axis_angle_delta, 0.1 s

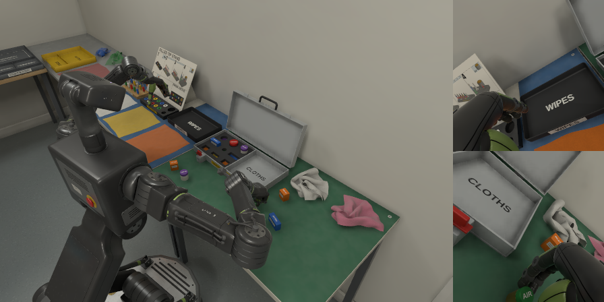R 385 -345 39, 0 -1 -100, 98 -19 0, 15, tips 15 30 124, 23 61 126, 7 60 126, -10 41 58, -22 41 53. L 514 300 246, 0 0 -100, -100 0 0, 96, tips 15 12 123, 21 -106 124, 4 -106 125, -13 -107 122, -28 -104 102. Base. Camera -298 -767 937, 61 49 -62, 61 -79 -2

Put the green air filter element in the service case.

right position: 0.0 0.0 1.7; rotation: 0.67 0.36 0.65 0.4; gripper: 0.1; thumb: 0.0 0.7 -0.2; index: -0.1 -0.3 -0.1; middle: 0.0 -0.4 -0.2; ring: 0.0 0.0 0.0; little: 0.0 0.0 0.0
left position: 0.0 0.0 0.0
base: 0.0 0.0 0.0
